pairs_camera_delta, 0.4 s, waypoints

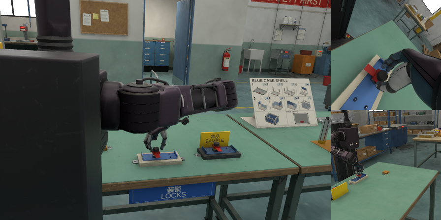R -37 150 1007, -5 95 30, -95 5 -30, 32, tips 13 17 104, 20 61 105, 5 62 105, -8 34 55, -18 33 50. Base. Camera 504, 5 -95 -30

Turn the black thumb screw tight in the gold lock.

position x=-1 y=+1 z=+1 rotation rx=+1.9 ry=-41.0 rz=-12.7 grip=-1 thumb thumb_x=+0 thumb_y=+0 thumb_z=+0 middle middle_x=+0 middle_y=+1 middle_z=+0 little little_x=+0 little_y=+0 little_z=+0 | base forward=+0 left=+0 turn_left=+0.0
